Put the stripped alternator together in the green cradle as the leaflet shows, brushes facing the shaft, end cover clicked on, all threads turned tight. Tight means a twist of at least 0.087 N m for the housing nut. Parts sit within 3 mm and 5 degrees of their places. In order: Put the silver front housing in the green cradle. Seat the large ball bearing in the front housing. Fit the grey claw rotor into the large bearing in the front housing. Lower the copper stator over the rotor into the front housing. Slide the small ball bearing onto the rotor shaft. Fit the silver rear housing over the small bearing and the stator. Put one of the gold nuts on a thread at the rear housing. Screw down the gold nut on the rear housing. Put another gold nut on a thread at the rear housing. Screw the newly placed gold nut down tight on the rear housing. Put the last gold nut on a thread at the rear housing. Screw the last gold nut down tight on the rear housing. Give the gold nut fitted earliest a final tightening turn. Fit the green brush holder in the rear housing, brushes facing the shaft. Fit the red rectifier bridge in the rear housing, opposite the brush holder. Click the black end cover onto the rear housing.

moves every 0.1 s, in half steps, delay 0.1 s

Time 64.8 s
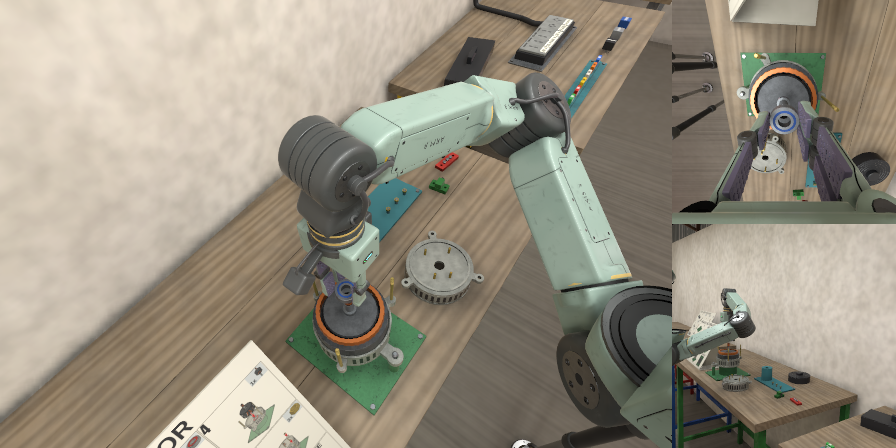C553 R493621316499600500422499563032e562592366

hold
R502506499
R502514499
R502518499
R500518500
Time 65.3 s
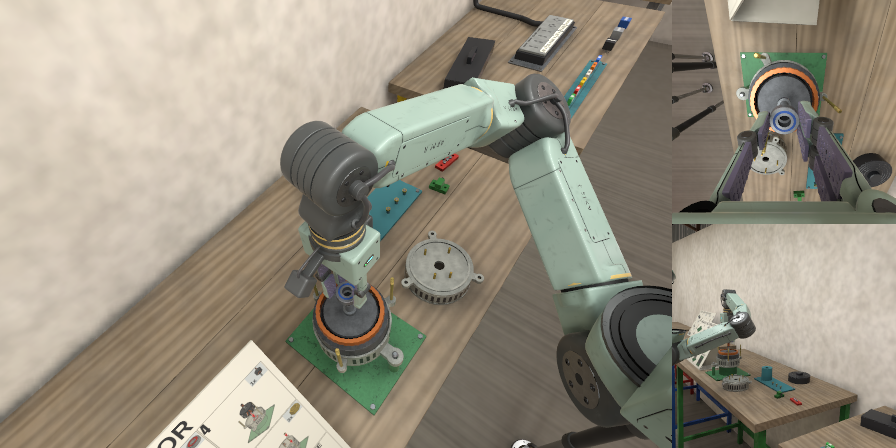C553 R494623315499600500422499563032e562592366

R500518500
R500520500
R500528500
R500532500
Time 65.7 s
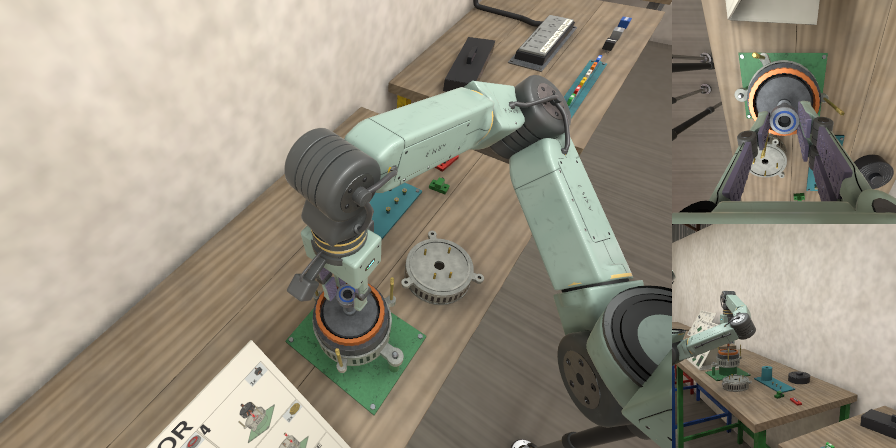C553 R494625315499600501422499563032e562594367

R500534500
R500534500
R500534500
R500532500
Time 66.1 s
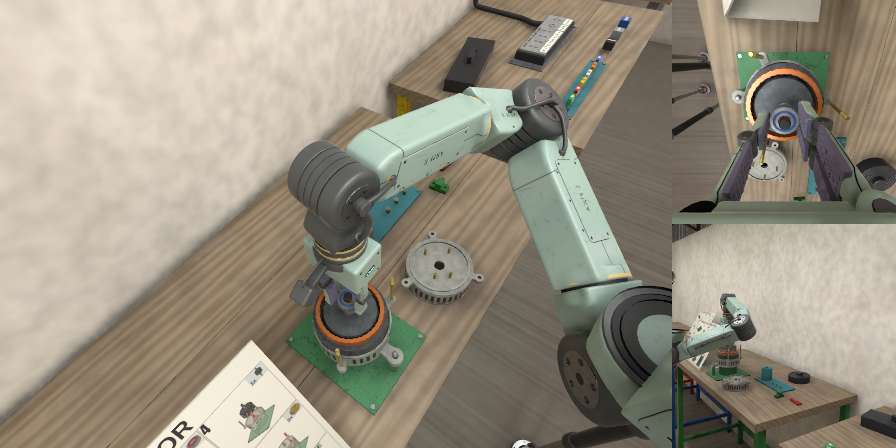C553 R494629315499600501422499563032e562595367

R500532500
R500532500
R500532500
R500530500
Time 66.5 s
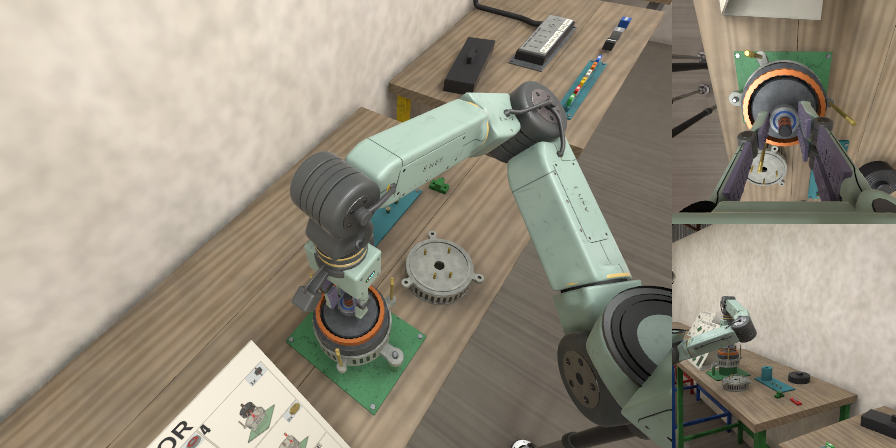C553 R494632315499600501422499563032e563597368

R500530500
R500528500
R500528500
R500530500
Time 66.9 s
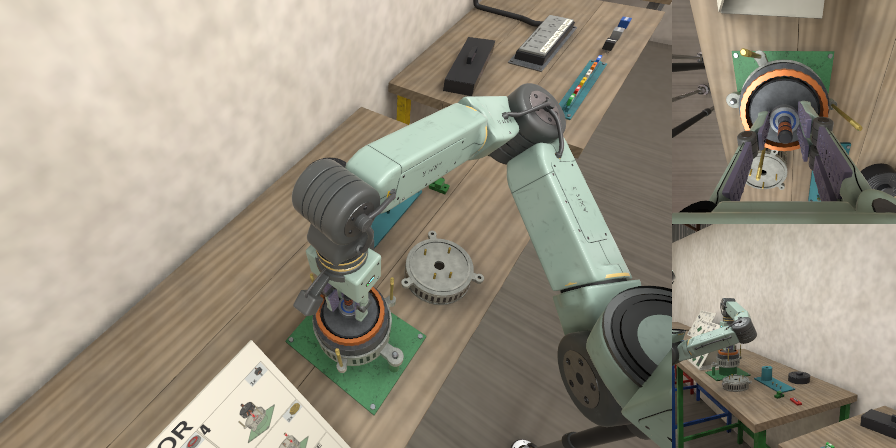C553 R494635315499600501422499563032e563598369

R500532500
hold
hold
hold
R501514502
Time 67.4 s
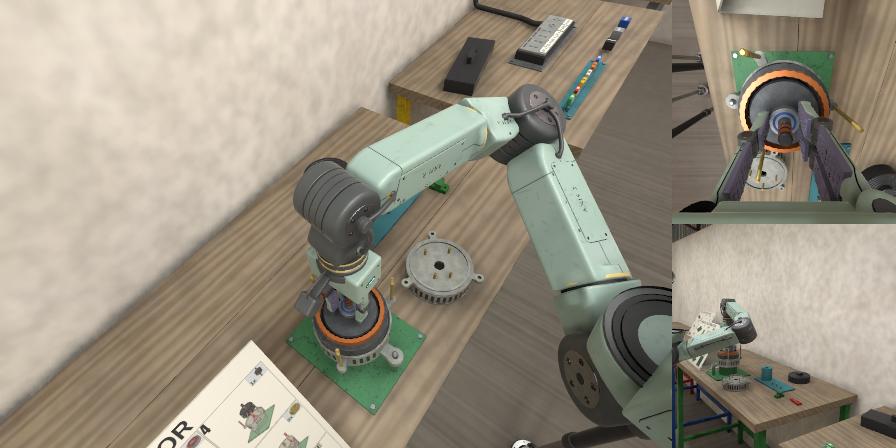C553 R494635315498600501422498563033e563598369

R501506502499498498514
R501502502
hold
hold
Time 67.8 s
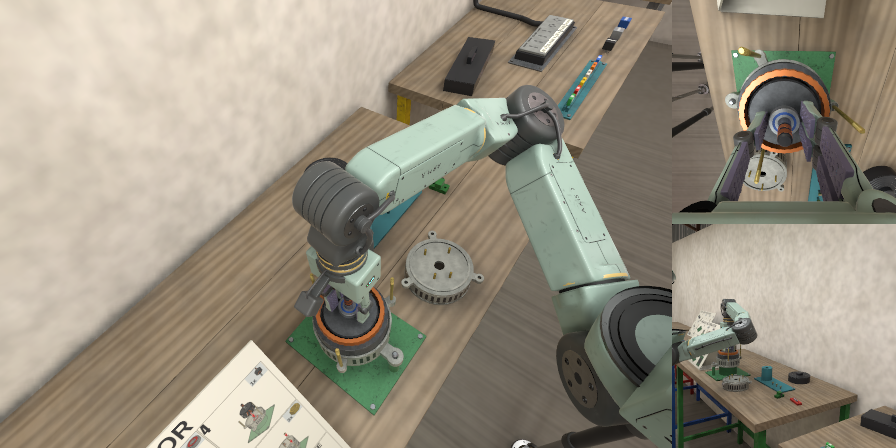C553 R494636316499600500422499562042e563599369

hold
hold
R500496500
R500472500
R499448498
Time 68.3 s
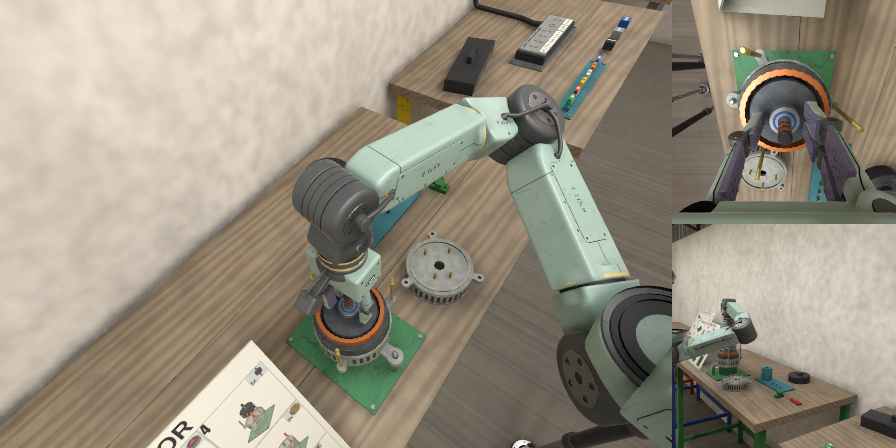C553 R494635316499600500422499562047e563599369

R499440498
R504452502502502499540
R524486519500504500540
R549518539500508500540
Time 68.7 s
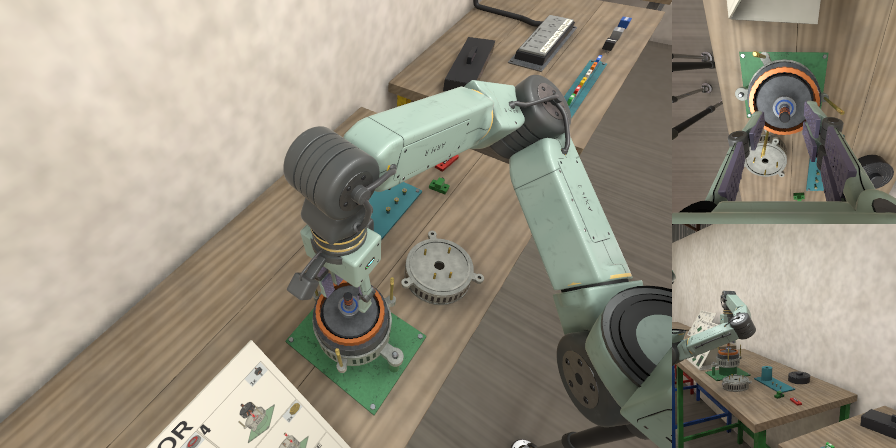C553 R494624316499600501422499563048e563593367

R567540553500512500540e593526521
R576548558499514498535e614518512
R580548560499514498500e618522504
R581548562499512498500e626514491
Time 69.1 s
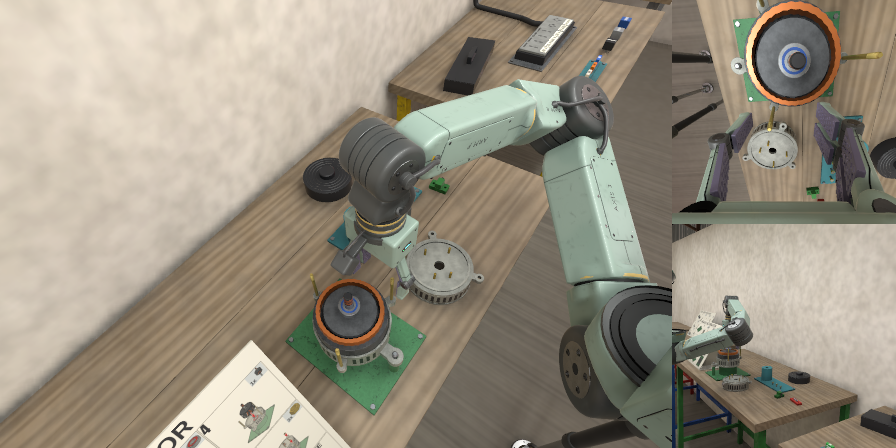C553 R508632327499600500428500569078e580597370

R581548565502512499500e627516483
R578546561502514499500e622506469
R580548560499514498500e614518465
R576544558499512498500e600532467
